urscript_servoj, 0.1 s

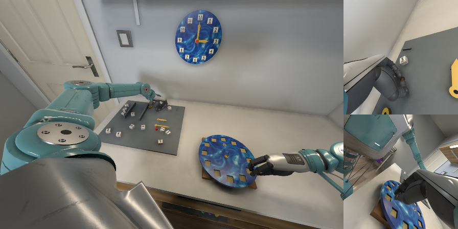R joints 79 16 -72 58 128 -87 -90, 486 -14 80, -24 33 -91, -53 74 41, 0, tips 15 41 124, 21 51 126, 4 50 125. L joints 63 78 -71 72 97 -35 -13, 528 567 4, 0 0 -100, -100 3 0, 5, tips 18 -31 106, 19 -58 107, 6 -44 74. Torso joints 240. Base. Head 47 41. Camera 154 61 502, 52 55 -66, 73 -68 0
servoj([1.3792, 0.2848, -1.2573, 1.0055, 2.2275, -1.5126, -1.5783]) # right
rq_move(255) # right
set_thumb([0.015, 0.041, 0.124]) # right
set_index([0.021, 0.051, 0.126]) # right
set_middle([0.004, 0.050, 0.125]) # right
servoj([1.1025, 1.3528, -1.2311, 1.2622, 1.6844, -0.6037, -0.2354]) # left
rq_move(243) # left
set_thumb([0.018, -0.031, 0.106]) # left
set_index([0.019, -0.058, 0.107]) # left
set_middle([0.006, -0.044, 0.074]) # left
set_torso([0.240])
set_base([0.000, 0.000, 0.0000])
set_head([0.8186, 0.7148])

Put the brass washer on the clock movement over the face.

servoj([1.3798, 0.2836, -1.2574, 1.0048, 2.2274, -1.5126, -1.5778]) # right
set_thumb([0.015, 0.044, 0.123]) # right
set_index([0.021, 0.048, 0.125]) # right
set_middle([0.004, 0.049, 0.124]) # right
servoj([1.1053, 1.3552, -1.2292, 1.2626, 1.6849, -0.6123, -0.2383]) # left
rq_move(253) # left
set_thumb([0.018, -0.033, 0.107]) # left
set_index([0.019, -0.056, 0.108]) # left
